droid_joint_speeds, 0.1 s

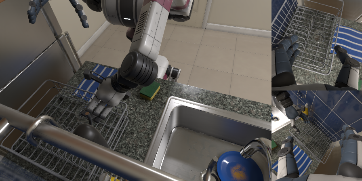R joints 168 28 59 108 102 44 -62, 563 -29 424, 77 35 -53, 60 -68 43, 126, tips 0 -75 145, 23 74 147, 0 74 147, -23 74 147. L joints 145 0 -4 71 52 -67 -13, 681 102 208, 15 -69 -71, -98 -22 0, 98, tips 0 59 145, 23 -57 147, 0 -57 147, -23 -57 147. Torso joints 182. Camera 922 402 675, -55 -31 -78, -39 91 -9

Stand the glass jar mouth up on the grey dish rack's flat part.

done
